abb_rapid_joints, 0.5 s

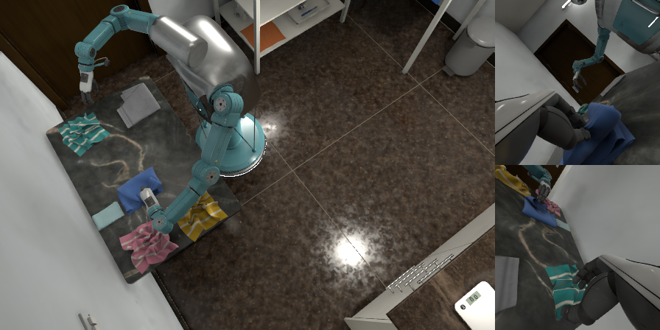R joints 56 67 -36 112 78 -64 -5, 531 -296 902, 9 0 -100, 76 64 7, 44, tips 15 17 124, 21 76 125, 4 77 125. L joints 60 26 -14 39 103 -101 -97, 570 230 812, 0 -64 -77, 0 77 -64, 0, tips 17 -34 125, 22 -50 125, 8 -48 125. Torso joints 209. Base. Camera 464 939 2409, -19 -31 -93, -81 59 -3
T_ROB_R: MoveAbsJ [55.7,66.5,-35.9,112.4,77.8,-63.8,-5.5], vmax, fine, tool0;
T_ROB_R: g_MoveTo 44.3;
T_ROB_R: Set_thumb [15.1,17.3,124.1];
T_ROB_R: Set_index [21.0,76.5,125.1];
T_ROB_R: Set_middle [4.2,76.8,125.3];
T_ROB_L: MoveAbsJ [59.8,25.8,-13.7,39.2,103.0,-100.6,-96.7], vmax, fine, tool0;
T_ROB_L: g_MoveTo 0.0;
T_ROB_L: Set_thumb [17.4,-33.7,124.6];
T_ROB_L: Set_index [21.8,-49.7,125.5];
T_ROB_L: Set_middle [7.7,-47.5,124.6];
Set_torso [209.0];
Set_base [0.0,0.0,0.0];

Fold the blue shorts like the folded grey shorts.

T_ROB_R: Set_thumb [15.3,17.6,124.1];
T_ROB_R: Set_index [20.9,75.9,125.1];
T_ROB_R: Set_middle [4.2,76.4,125.2];
T_ROB_L: MoveAbsJ [64.7,24.5,-14.3,26.8,102.7,-103.9,-103.6], vmax, fine, tool0;
T_ROB_L: Set_thumb [20.4,-70.7,105.6];
T_ROB_L: Set_index [17.2,-22.5,110.4];
T_ROB_L: Set_middle [4.7,-38.0,118.4];
Set_base [-0.1,0.2,0.0];
